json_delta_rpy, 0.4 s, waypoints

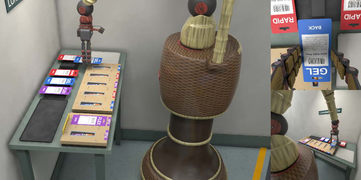R 581 -127 80, 0 0 -100, -5 -100 0, 65. Camera 339 1397 871, -1 -84 -54, -100 -1 3

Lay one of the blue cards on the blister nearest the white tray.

{"arm": {"position": {"x": -70.9, "y": 8.9, "z": -7.9}, "rotation": {"roll": 0.0, "pitch": 0.4, "yaw": 0.2}, "grip": 0.48}}
